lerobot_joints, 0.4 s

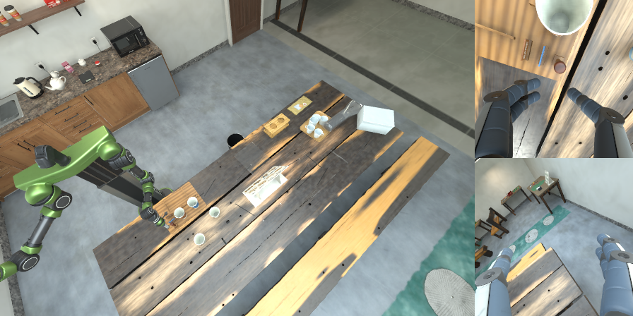R joints 58 71 87 78 -95 107, 579 -659 824, 84 -20 -51, -42 -83 -37, 126, tips 0 -75 146, 12 74 147, -12 74 147. L joints -17 -5 119 -20 -79 -150, 469 138 193, 0 0 -100, 97 26 0, 42, tips 0 30 146, 12 -29 147, -12 -29 147. Torso joints 731. Base. Camera 1105 527 1850, -40 24 -89, 61 79 -6
{"right_j1.pos": 58.1, "right_j2.pos": 71.5, "right_j3.pos": 87.4, "right_j4.pos": 78.2, "right_j5.pos": -94.9, "right_j6.pos": 107.2, "right_grip.pos": 100, "right_thumb_x.pos": 0.0, "right_thumb_y.pos": -74.9, "right_thumb_z.pos": 145.6, "right_index_x.pos": 11.5, "right_index_y.pos": 73.7, "right_index_z.pos": 146.7, "right_middle_x.pos": -11.5, "right_middle_y.pos": 73.7, "right_middle_z.pos": 146.7, "left_j1.pos": -16.9, "left_j2.pos": -5.2, "left_j3.pos": 118.7, "left_j4.pos": -20.1, "left_j5.pos": -78.6, "left_j6.pos": -150.2, "left_grip.pos": 33, "left_thumb_x.pos": 0.0, "left_thumb_y.pos": 29.9, "left_thumb_z.pos": 145.5, "left_index_x.pos": 11.5, "left_index_y.pos": -28.8, "left_index_z.pos": 146.7, "left_middle_x.pos": -11.5, "left_middle_y.pos": -28.6, "left_middle_z.pos": 146.7, "t1.pos": 730.7, "forward.pos": 0.0, "left.pos": 0.0, "turn_left.pos": 0.0}

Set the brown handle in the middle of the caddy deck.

{"right_j1.pos": 58.2, "right_j2.pos": 71.5, "right_j3.pos": 87.0, "right_j4.pos": 78.2, "right_j5.pos": -94.9, "right_j6.pos": 106.9, "right_grip.pos": 100, "right_thumb_x.pos": 0.0, "right_thumb_y.pos": -74.8, "right_thumb_z.pos": 145.6, "right_index_x.pos": 11.5, "right_index_y.pos": 73.6, "right_index_z.pos": 146.8, "right_middle_x.pos": -11.5, "right_middle_y.pos": 73.6, "right_middle_z.pos": 146.8, "left_j1.pos": -15.5, "left_j2.pos": -5.2, "left_j3.pos": 118.4, "left_j4.pos": -20.0, "left_j5.pos": -78.0, "left_j6.pos": -151.0, "left_grip.pos": 33, "left_thumb_x.pos": 0.0, "left_thumb_y.pos": 30.0, "left_thumb_z.pos": 145.5, "left_index_x.pos": 11.5, "left_index_y.pos": -29.1, "left_index_z.pos": 146.7, "left_middle_x.pos": -11.5, "left_middle_y.pos": -28.5, "left_middle_z.pos": 146.6, "t1.pos": 730.7, "forward.pos": -0.1, "left.pos": 0.4, "turn_left.pos": 0.0}
